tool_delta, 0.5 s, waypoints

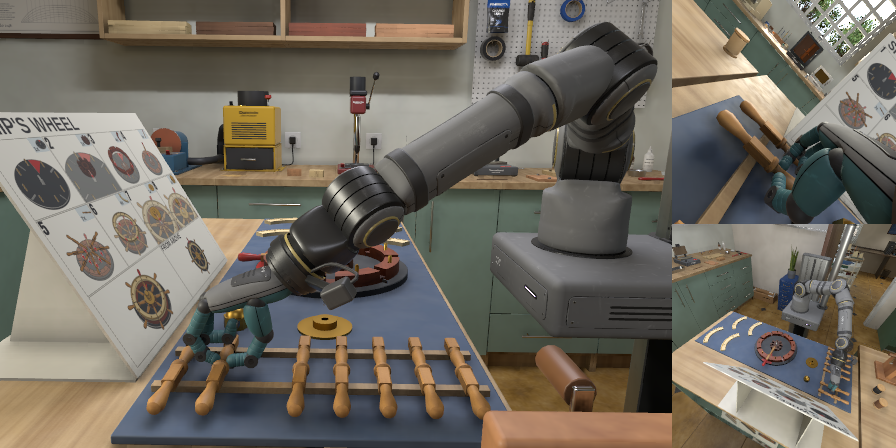R -113 252 470, -20 98 0, -98 -20 1, 0, tips 15 29 90, 16 46 92, 6 37 55. Base. Camera 268, 0 21 98, 100 -1 0

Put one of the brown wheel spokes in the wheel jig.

R484507453500499506499t500506498i501494497m500501498
